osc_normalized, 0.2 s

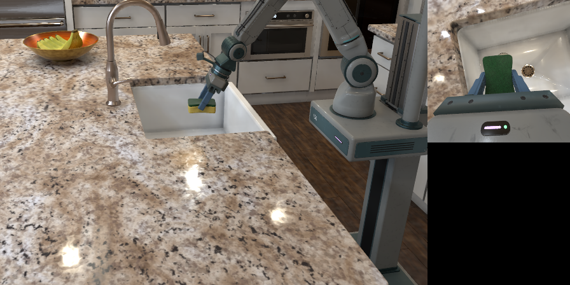R 601 -88 320, 47 -7 -88, -14 -99 0, 55. Camera 989 1643 1012, -22 -88 -43, -97 23 3

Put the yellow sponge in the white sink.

[0.024, -0.292, -0.011, -0.001, -0.001, -0.018, 0.01]
